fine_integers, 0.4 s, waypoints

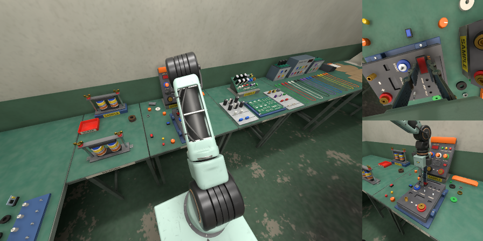R 619 -142 83, -1 1 -100, 100 -3 -1, 29. Base. Camera -6 105 682, 64 -26 -72, -37 -93 0
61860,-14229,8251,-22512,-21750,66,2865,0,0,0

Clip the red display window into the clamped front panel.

61854,-14235,6417,-22518,-21757,56,1373,-1,0,0
